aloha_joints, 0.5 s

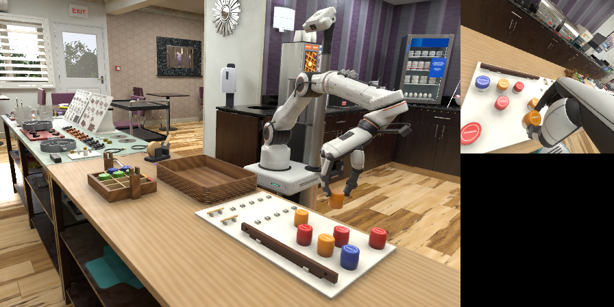R joints -65 39 61 -71 109 72, 457 538 912, 0 -1 -100, 78 -62 0, 21, tips 21 37 176, 22 95 178, 9 64 89, -14 61 80, -31 59 72. Torso joints 374. Base. Camera 1314 938 1248, -68 -69 -25, -72 70 3
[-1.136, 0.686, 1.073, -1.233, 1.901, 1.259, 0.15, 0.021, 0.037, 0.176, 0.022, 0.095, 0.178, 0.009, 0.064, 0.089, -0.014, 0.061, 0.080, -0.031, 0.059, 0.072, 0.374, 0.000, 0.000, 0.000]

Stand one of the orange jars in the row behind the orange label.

[-1.013, 0.496, 1.226, -1.222, 1.842, 1.167, 0.04, 0.022, 0.050, 0.173, 0.023, 0.083, 0.175, 0.009, 0.063, 0.089, -0.014, 0.062, 0.079, -0.030, 0.059, 0.072, 0.374, 0.000, 0.000, 0.000]
